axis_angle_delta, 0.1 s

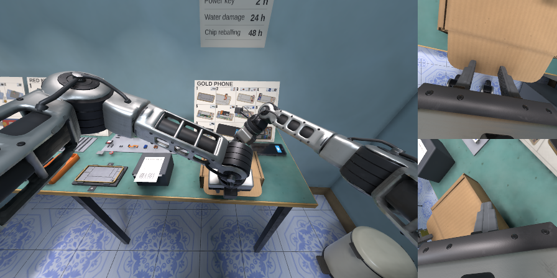R 583 -51 86, 2 62 -79, 89 -38 -27, 0. L 389 -38 79, 29 0 -96, 0 -100 0, 44. Base. Head 3 39. Camera 125 5 496, 78 4 -63, 5 -100 0

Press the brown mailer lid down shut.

right position: 0.0 0.0 -0.6; rotation: -0.97 0.22 -0.06 0.4
left position: -1.2 0.1 -2.2; rotation: -0.05 1.00 -0.01 2.3
base: 0.0 0.0 0.0
head: 0.2 0.1
